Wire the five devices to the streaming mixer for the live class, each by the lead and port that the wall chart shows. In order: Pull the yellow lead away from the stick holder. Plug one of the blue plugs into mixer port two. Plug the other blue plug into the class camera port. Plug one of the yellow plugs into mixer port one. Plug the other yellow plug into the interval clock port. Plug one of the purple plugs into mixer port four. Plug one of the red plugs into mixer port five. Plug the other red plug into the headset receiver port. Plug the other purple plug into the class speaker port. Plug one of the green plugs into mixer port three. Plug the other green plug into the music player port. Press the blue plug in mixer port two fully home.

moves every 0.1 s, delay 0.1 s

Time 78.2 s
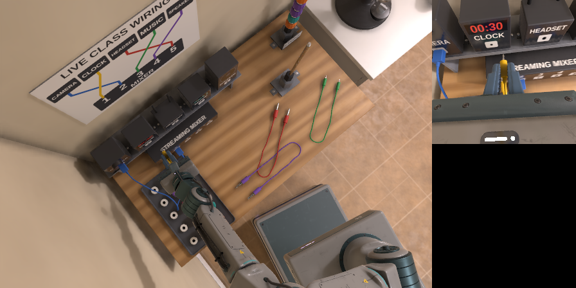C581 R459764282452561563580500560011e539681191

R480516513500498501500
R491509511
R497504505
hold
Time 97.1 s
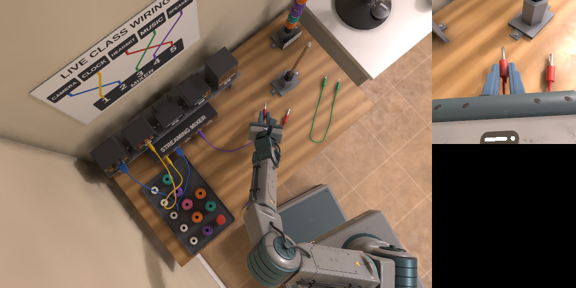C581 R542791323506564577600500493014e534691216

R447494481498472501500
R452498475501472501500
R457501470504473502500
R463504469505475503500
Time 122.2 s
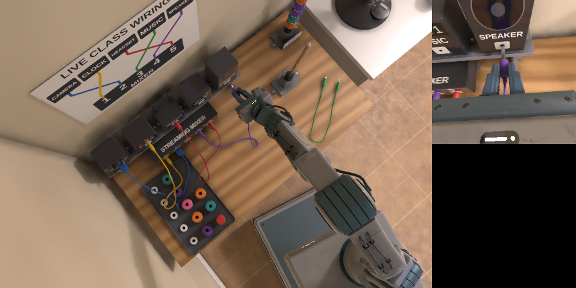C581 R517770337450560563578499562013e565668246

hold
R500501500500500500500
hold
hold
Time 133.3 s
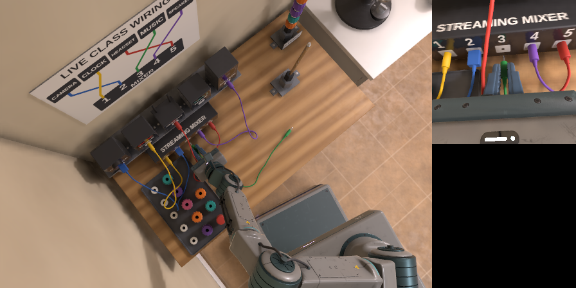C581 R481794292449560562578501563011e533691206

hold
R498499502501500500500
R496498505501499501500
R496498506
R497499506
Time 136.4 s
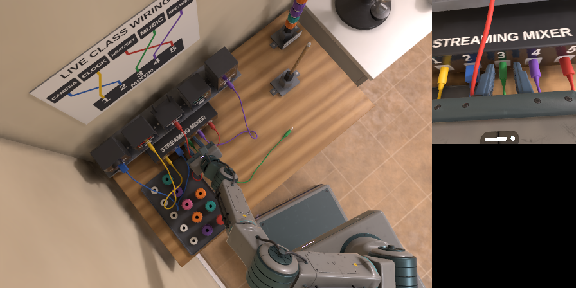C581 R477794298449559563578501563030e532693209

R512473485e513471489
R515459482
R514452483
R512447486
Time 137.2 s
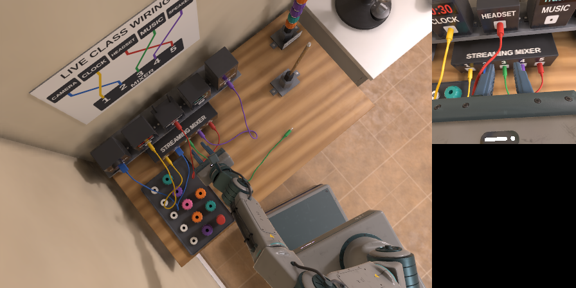C581 R487764288451560563579501561030e548667198

R549502506493520496500
R554511508492523496500
R559512508491525496500
R561514507491526497500
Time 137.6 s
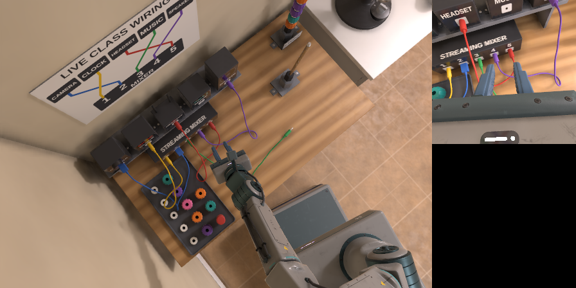C581 R506763290471568567592501538030e552664191

R560514507492527498500
R559515507494528499500e488515494
R557515505497528499500
R552515505501527499500
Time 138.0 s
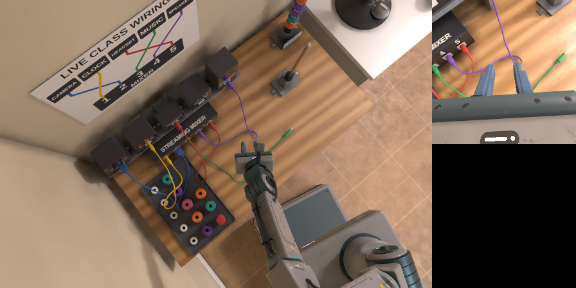C581 R531768292498576565600501502030e549667190

R547515505505526499500
R539515504509524497500
R533514503511522495500
R527516502511519494500
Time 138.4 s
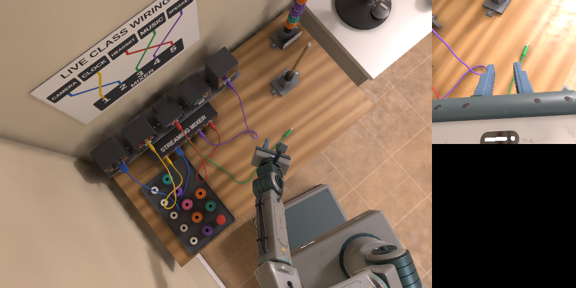C581 R550775294523573565594501466030e539682184

R523519502510516495500
R515523501506511496500e483554491
R508524500503506498500
R504517500
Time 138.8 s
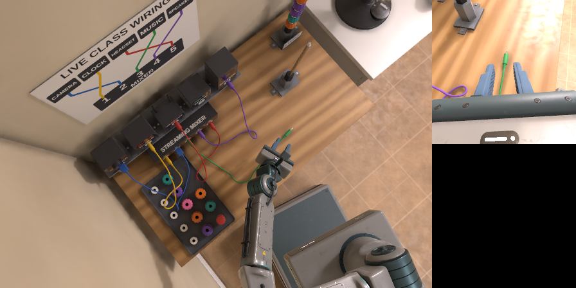C581 R559782294543562566584501445030e529707177

hold
hold
hold
hold
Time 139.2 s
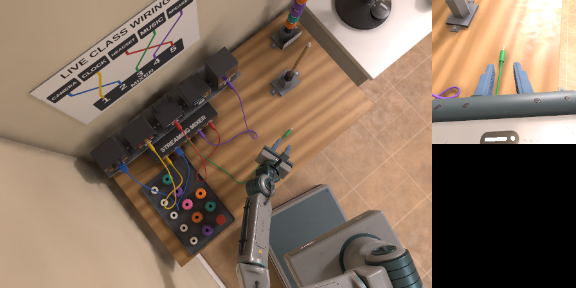C581 R560787294544561566583501444030e528711178

hold
R499499500
hold
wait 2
R505505510
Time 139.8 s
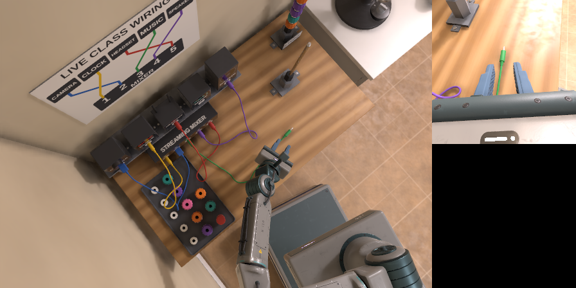C581 R560786294544561565583500444030e528711178

R511510519
R514515524
R513516521
R510516517
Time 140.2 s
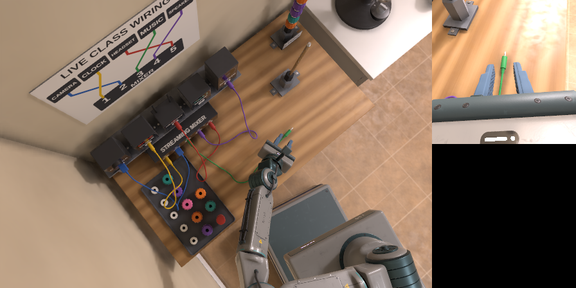C581 R563790301544561565583500444030e526712186

R507516512
R505514508
R504512504
R502508502
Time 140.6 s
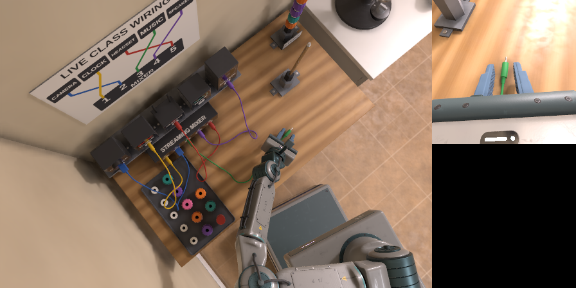C581 R566796306544561566583500444030e525715194

R500506500
hold
R500502500
hold
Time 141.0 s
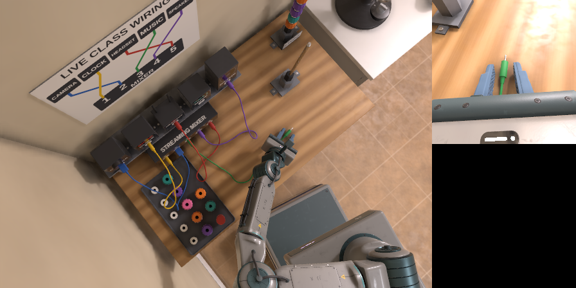C581 R567799306544561566583501444030e525717195

hold
R500501500499500500471
hold
hold
hold
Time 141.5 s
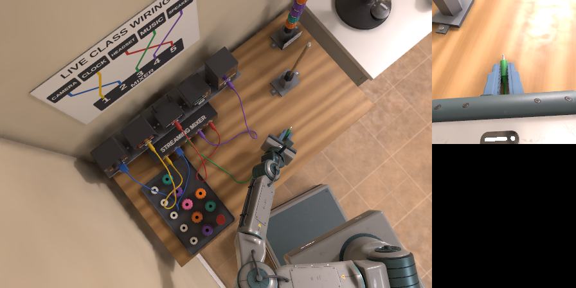C581 R566799307544561565583500444011e525716195

R501492500
R501476501
R496460503499497500500e507468494
R490452505498492501500
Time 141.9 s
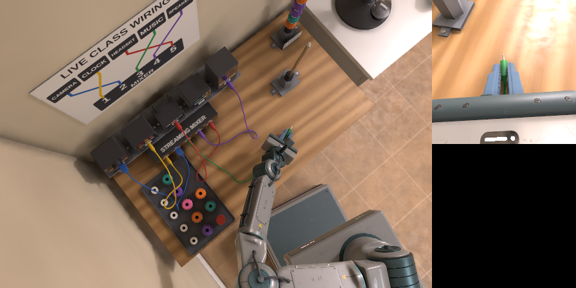C581 R567795307544562565583500444011e525713195

R484454508497486501500
R479460511497481502500
R474465513496477502500
R469466513495474502500
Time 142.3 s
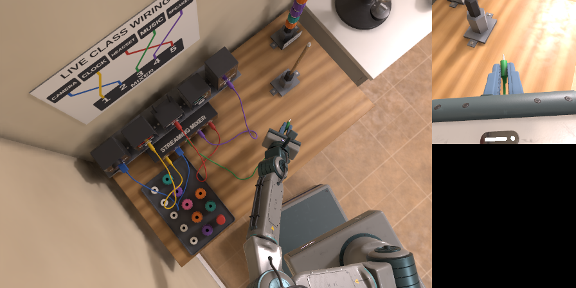C581 R561777310531565570591500459011e532691196

R465468512495473501500
R460473510496472501500
R453480507498472501500
R448487504499472501500
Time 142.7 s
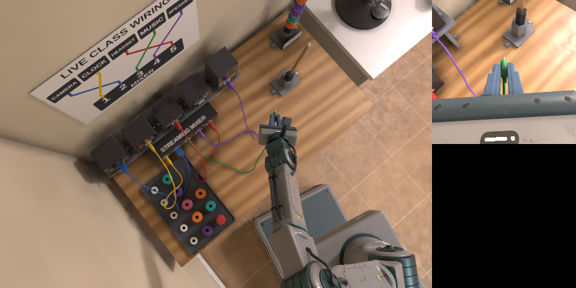C581 R547764314503570572600500496011e549667205

R443495500501472501500
R439501497503473501500
R439507495503475502500
R442510494503476502500
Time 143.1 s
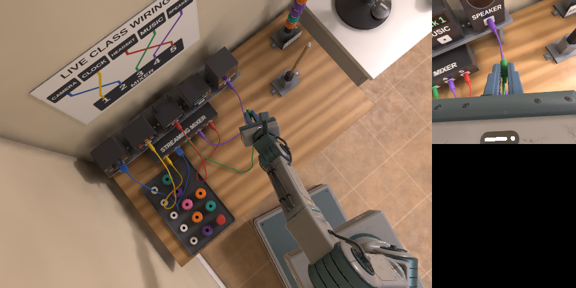C581 R524760315475568569594500534011e558659215

R448513499502480503500
R454517506502485502500
R463520513501490502500
R474520517
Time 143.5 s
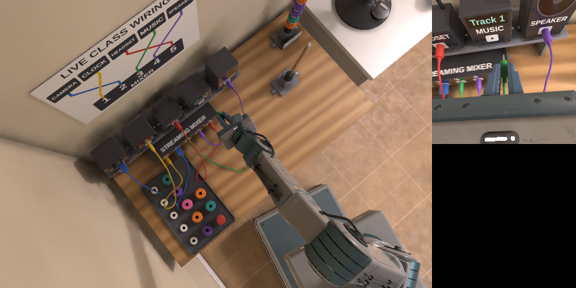C581 R502764315455564562581500558011e557663225

R486515514
R494509507
R499503501500500500500
hold
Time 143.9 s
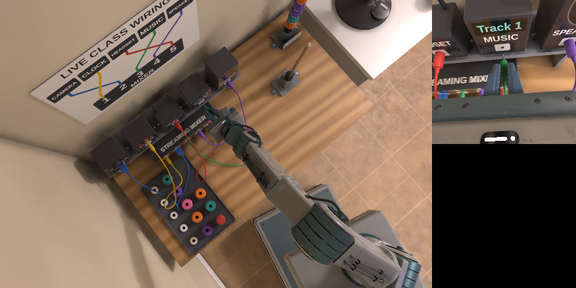C581 R495770321452564560578501562011e553670232

hold
hold
R500500502501500501500
R498499503502499502500
R497498503503499502500
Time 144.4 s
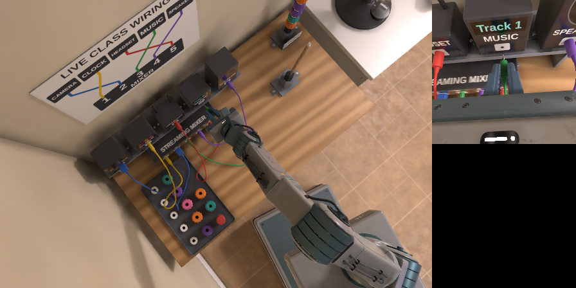C581 R495770321451563560578501562011e553670232

R497498503504499502500
R497499503503500502500
R497500504501500501500
R496500505
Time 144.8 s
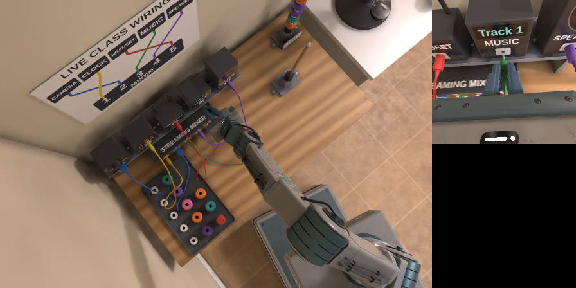C581 R493769322449559562578500563011e551672231

R497500505
R497500505
hold
hold
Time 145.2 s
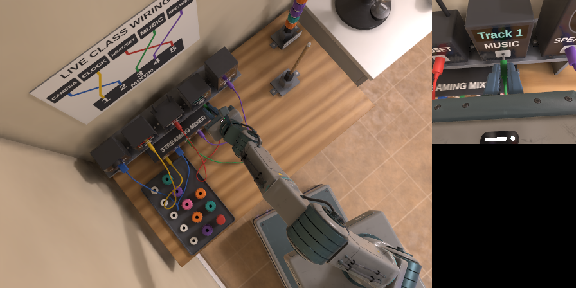C581 R493769323449560562578500563011e551672232

R498500502
R500500500
R501500499
R501499499
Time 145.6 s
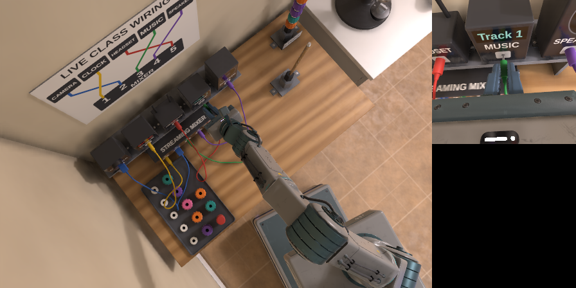C581 R493769323449559562578501563011e551672232

R499498502
R497499504
R497500504
hold
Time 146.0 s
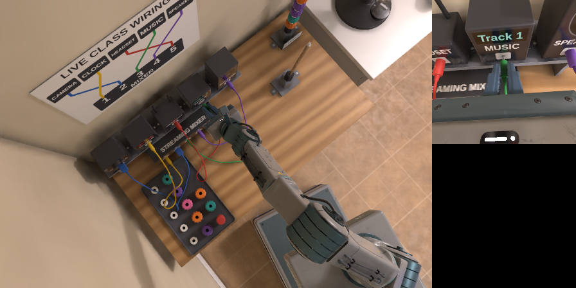C581 R492769323449559562577501563011e551672232

hold
R497500504
R496500506
R495500507
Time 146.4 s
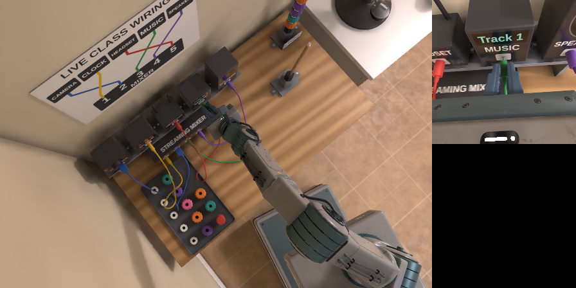C581 R492769324449559562578501563011e551672233

R495499506
R494499507
R493499508
R492500509
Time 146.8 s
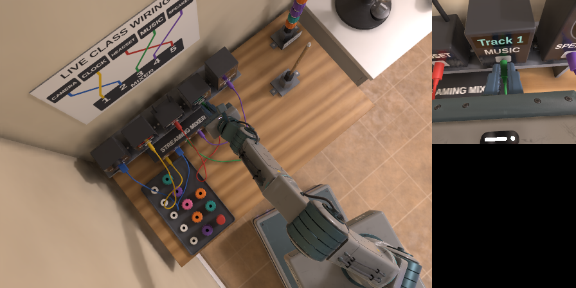C581 R491769325449560562578500563011e551673234

R492500510
hold
hold
R496499505e500501502
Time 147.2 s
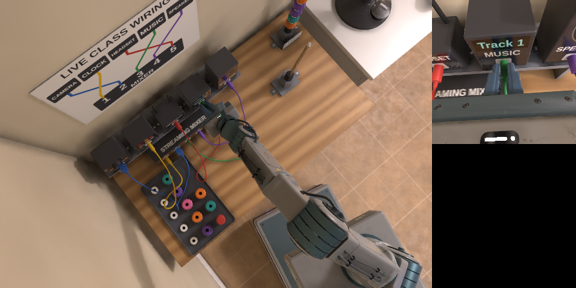C581 R491769325450560562578500563011e552673235

R498499502
R499499502
R499499502
hold
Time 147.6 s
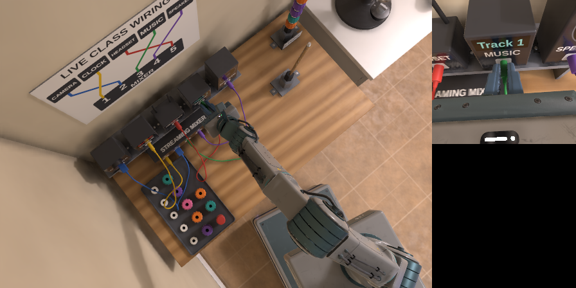C581 R491769325449560562578501563011e552673235

hold
R500500500500500500500
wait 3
R500500501500500500514
hold
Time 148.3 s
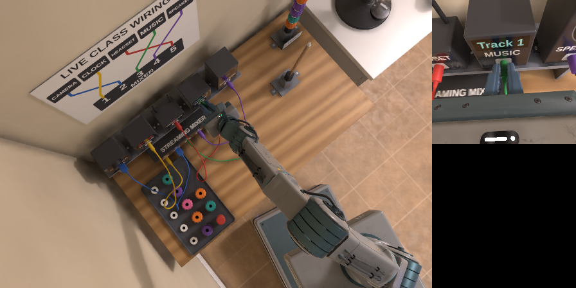C581 R491769325449560562578501563011e552673235

hold
hold
R502496496
R507486489501500501500
R512477480
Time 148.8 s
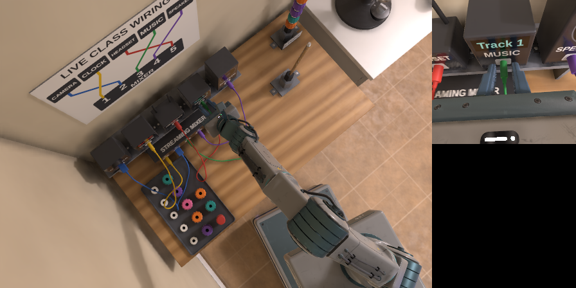C581 R491769325449560562578501563025e552672235

R514473469
R513475461
R511478455501500500500
R510480453
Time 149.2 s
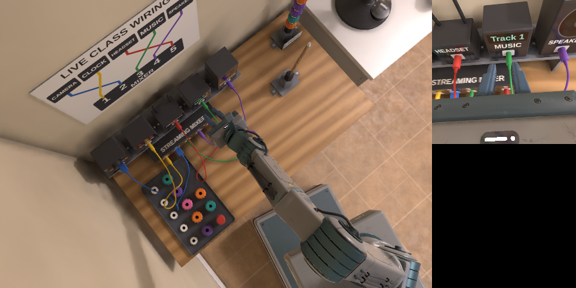C581 R496759314448559562577501563025e557662223

R509480452501500500500
R509480453e512486449
R509481453501501501500e512489446
R508482455e515491450
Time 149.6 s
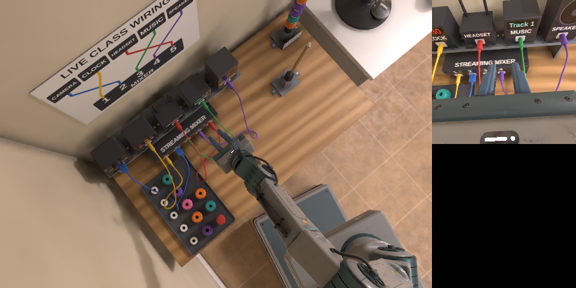C581 R500751294448558563577500564025e562655204

R507484460
R506486466501500500500
R505488471e513498465
R504491478
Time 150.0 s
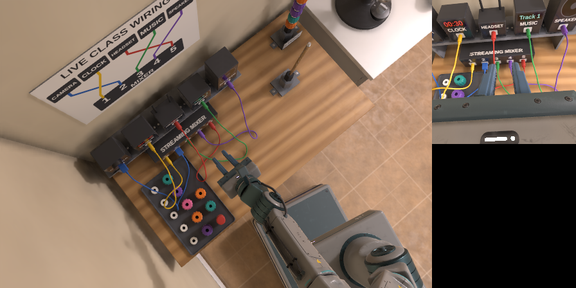C581 R503744278448557563578501563025e569651186

R502495488
hold
hold
hold
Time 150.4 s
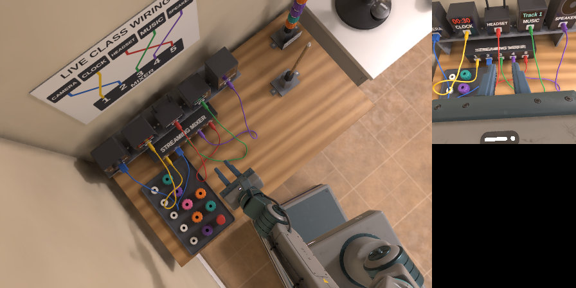C581 R504742272448557564578500563025e571651179

R484506501498496498510
R467513503496491497500
R455521508495491496500
R454526510497494497500
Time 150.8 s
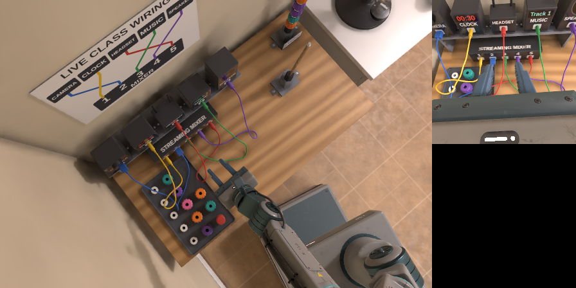C581 R498745272446559559574500567035e569651185

R456532512499501499500
R461539515502506502500
R470545515503508503500
R478549514503507502500
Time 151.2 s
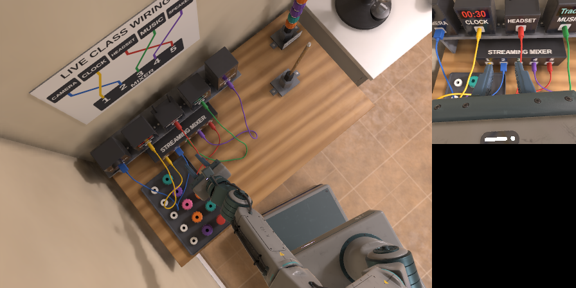C581 R480757277447561558574500568035e552663191

R487548511502505502500
R492546508
R496539506e482530507
R497531505e487522509
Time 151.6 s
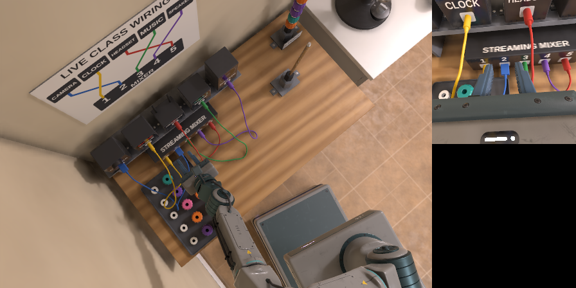C581 R473776282450558564578500562035e537684188

R499517503e493512505
Re497505500
hold
R501500500
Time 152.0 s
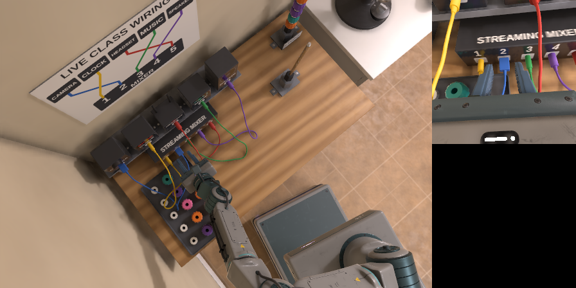C581 R473785283449558564578500562035e533690190

hold
hold
R495507506
R490515511499500499500
R489519513
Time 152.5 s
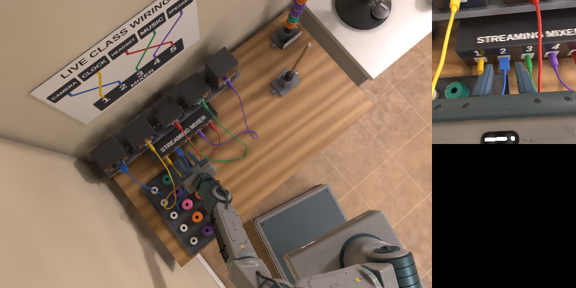C581 R472785284449558564578500562035e533691191

R491516511
R493513508500499500500
R495511506
hold
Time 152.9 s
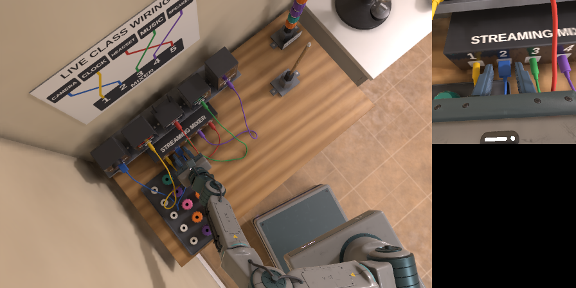C581 R468792288450559563578500562035e529698196

R500502501
hold
hold
hold
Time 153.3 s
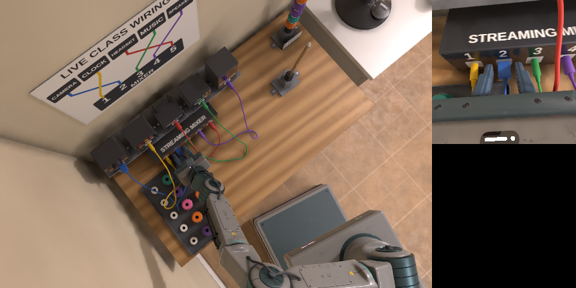C581 R467794289450559563578500563035e529699197

R500499500500500500466
hold
hold
hold
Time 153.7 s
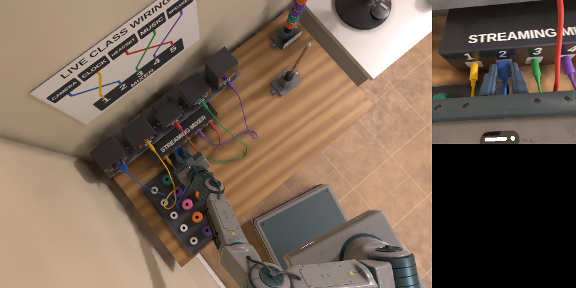C581 R467794289450559563578500563020e529699197

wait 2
R499500501
R498500503
R496500504
R495500506
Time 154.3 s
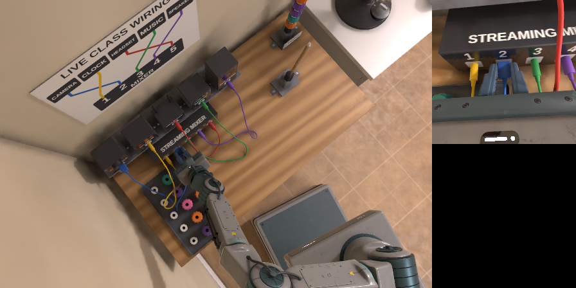C581 R467794289450560563578500562020e529699197

R494500507
hold
R495500504
R498500502
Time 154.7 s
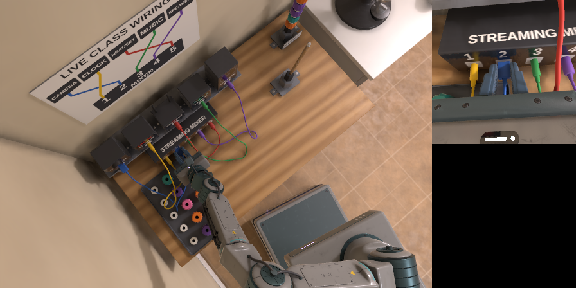C581 R467794289450561562578499563020e529698198

R500500500
R499499500
hold
hold
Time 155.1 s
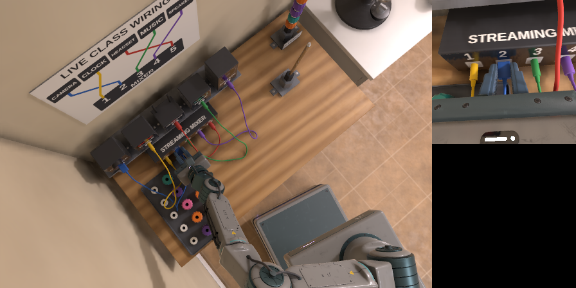C581 R467794289450560563578500563020e529699198

R500499501500500501514
hold
hold
hold
